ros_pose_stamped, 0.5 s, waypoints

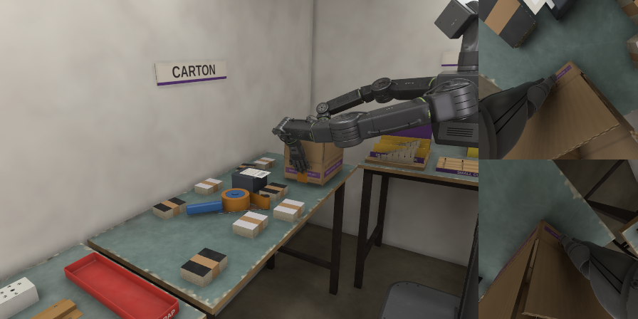R 614 -119 131, -7 96 -27, -28 -28 -92, 23, tips 46 87 62, 23 119 83, 4 126 89, -15 119 84, -33 103 71. L 604 90 136, -4 -96 -26, 12 -26 96, 22, tips 46 -87 62, 22 -119 83, 4 -126 89, -14 -119 86, -33 -101 74. Base. Camera 61 1308 531, 56 -77 -30, -81 -58 -4
right_pose: {position: {x: 0.6139, y: -0.1194, z: 0.1313}, orientation: {x: -0.791, y: 0.092, z: 0.113, w: 0.595}}
right_gripper: {position: 0.0226}
right_thumb: {thumb_x: 0.0464, thumb_y: 0.0870, thumb_z: 0.0621}
right_index: {index_x: 0.0225, index_y: 0.1188, index_z: 0.0831}
right_middle: {middle_x: 0.0039, middle_y: 0.1256, middle_z: 0.0890}
right_ring: {ring_x: -0.0147, ring_y: 0.1194, ring_z: 0.0842}
right_little: {little_x: -0.0333, little_y: 0.1033, little_z: 0.0714}
left_pose: {position: {x: 0.6044, y: 0.0897, z: 0.1357}, orientation: {x: 0.793, y: 0.035, z: -0.051, w: 0.606}}
left_gripper: {position: 0.0222}
left_thumb: {thumb_x: 0.0464, thumb_y: -0.0875, thumb_z: 0.0624}
left_index: {index_x: 0.0224, index_y: -0.1188, index_z: 0.0830}
left_middle: {middle_x: 0.0044, middle_y: -0.1258, middle_z: 0.0886}
left_ring: {ring_x: -0.0143, ring_y: -0.1189, ring_z: 0.0855}
left_little: {little_x: -0.0333, little_y: -0.1014, little_z: 0.0740}
base: {forward: 0.0000, left: 0.0000, turn_left: 0.000}

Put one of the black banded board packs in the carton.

right_pose: {position: {x: 0.5918, y: -0.1401, z: 0.2633}, orientation: {x: -0.790, y: 0.003, z: -0.004, w: 0.614}}
right_gripper: {position: 0.0246}
right_thumb: {thumb_x: 0.0460, thumb_y: 0.0874, thumb_z: 0.0623}
right_index: {index_x: 0.0225, index_y: 0.1207, index_z: 0.0811}
right_middle: {middle_x: 0.0039, middle_y: 0.1274, middle_z: 0.0868}
right_ring: {ring_x: -0.0148, ring_y: 0.1221, ring_z: 0.0817}
right_little: {little_x: -0.0333, little_y: 0.1029, little_z: 0.0713}
left_pose: {position: {x: 0.5933, y: 0.1088, z: 0.2617}, orientation: {x: 0.792, y: -0.004, z: 0.000, w: 0.610}}
left_gripper: {position: 0.0244}
left_thumb: {thumb_x: 0.0467, thumb_y: -0.0881, thumb_z: 0.0627}
left_index: {index_x: 0.0225, index_y: -0.1200, index_z: 0.0818}
left_middle: {middle_x: 0.0034, middle_y: -0.1288, middle_z: 0.0859}
left_ring: {ring_x: -0.0153, ring_y: -0.1209, ring_z: 0.0825}
left_little: {little_x: -0.0334, little_y: -0.1032, little_z: 0.0708}
base: {forward: 0.0001, left: 0.0001, turn_left: 0.000}
